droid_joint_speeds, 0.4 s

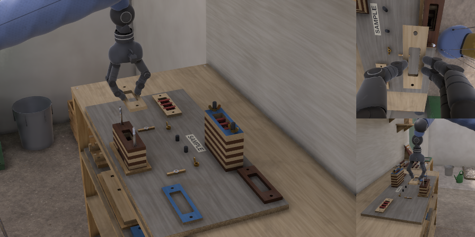R joints 113 21 -112 115 -69 13 3, 657 0 195, 1 1 -100, -100 0 -1, 33, tips 0 -31 177, 15 25 178, -15 25 178. Torso joints 737. Base. Camera 200 -1721 1025, 30 83 -47, 93 -36 -3

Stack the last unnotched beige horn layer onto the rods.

[0.09, 0.36, -0.08, 0.19, -0.04, -0.01, -0.19, 0.88, 0.000, 0.000, 0.000, 0.000, 0.000, 0.000, 0.000, 0.000, 0.000, -0.001, 0.000, 0.000, 0.000]
